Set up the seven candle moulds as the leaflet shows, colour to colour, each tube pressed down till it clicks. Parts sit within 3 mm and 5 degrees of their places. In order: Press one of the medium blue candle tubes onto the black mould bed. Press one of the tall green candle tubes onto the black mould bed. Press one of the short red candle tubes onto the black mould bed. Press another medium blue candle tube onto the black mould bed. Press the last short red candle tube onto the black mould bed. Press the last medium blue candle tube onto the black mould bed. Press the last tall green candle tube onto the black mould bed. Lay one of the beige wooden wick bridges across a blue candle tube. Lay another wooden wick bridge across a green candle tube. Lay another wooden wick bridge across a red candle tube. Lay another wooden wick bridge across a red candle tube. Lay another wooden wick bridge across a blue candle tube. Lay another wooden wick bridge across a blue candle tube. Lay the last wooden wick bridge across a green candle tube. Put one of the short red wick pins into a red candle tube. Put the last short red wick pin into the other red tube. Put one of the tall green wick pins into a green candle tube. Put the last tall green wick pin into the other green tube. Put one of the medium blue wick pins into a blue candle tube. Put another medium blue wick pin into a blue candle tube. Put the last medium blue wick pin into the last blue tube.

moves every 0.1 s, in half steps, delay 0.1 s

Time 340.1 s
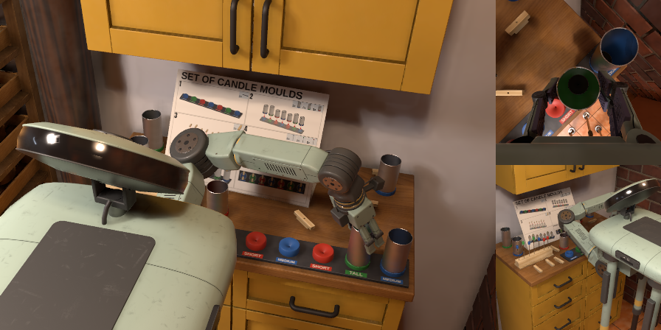C537 R571727495535591522553500415064e474696525

R500458500
R499444498
R501440502500498500500
R506442513497492499500
R513452527497486499510
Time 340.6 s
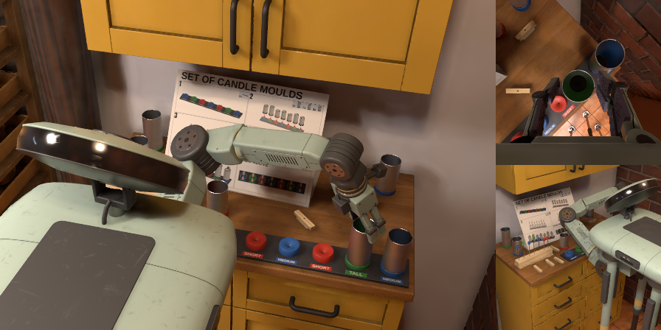C537 R571717495535591522554500416064e475692524

R517468543495480498500
R519486555493476498500
R514510567494472500500
R508532573496470501500
R499552583497466503500e498528513
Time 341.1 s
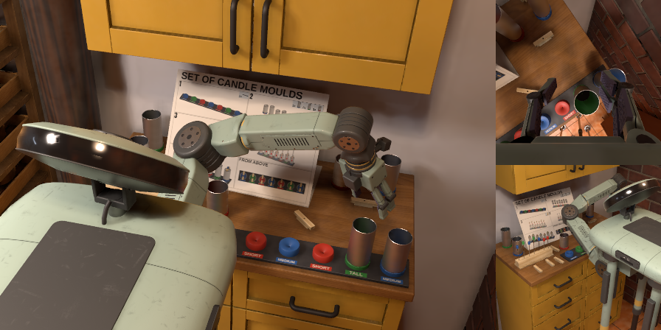C537 R575712509531592524570495429074e477689522

R494564593496464506500e497534516
R489564597492466507500e494528513
R483556599490466508500e495522510
R479544600490468508500e501522508
R479538600491468510500
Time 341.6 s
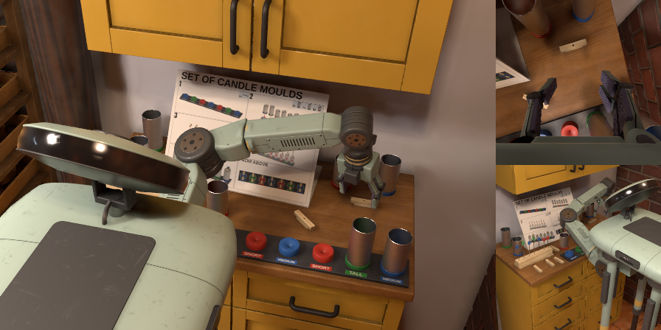C537 R572727533517595525589496455074e476697525

R481530593491470510500
R484522577492474507500
R487514560495480504500
R491510541499488503500
R497506522501494502500
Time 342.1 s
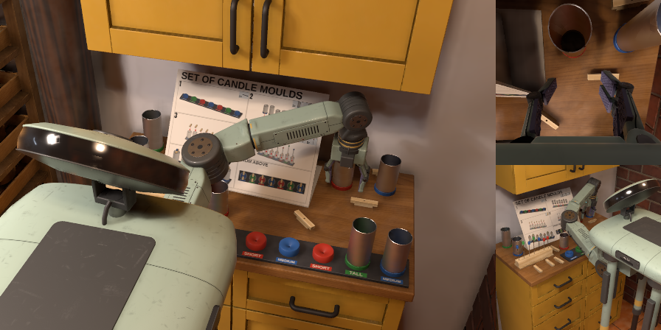C537 R568733553506598520597500475074e480699525

R500502506
hold
hold
R501502516
R505506532
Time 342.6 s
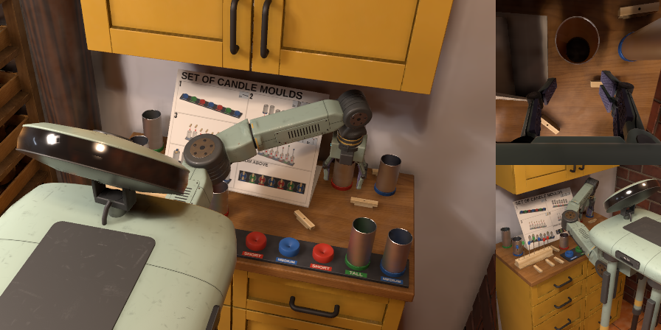C537 R568734556504598520598500478074e481699525

R508508542
R509508545499500498500
R509508545
R509510544
R507508532
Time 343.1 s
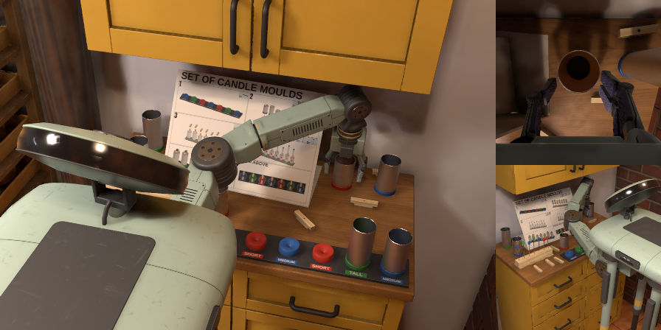C537 R570736567505598520598500478074e487701523

R505504520
hold
R501500504
hold
R500500500500500500466
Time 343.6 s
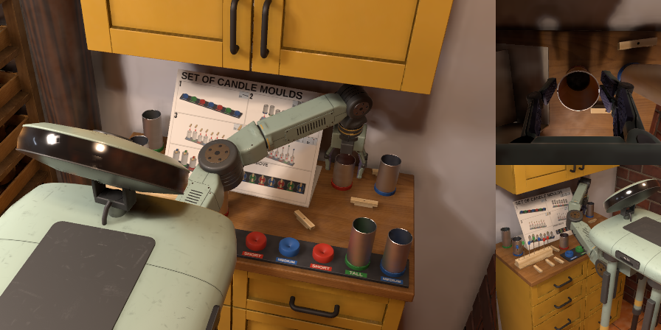C537 R571736571505598520598500478074e489701523

hold
hold
hold
hold
hold
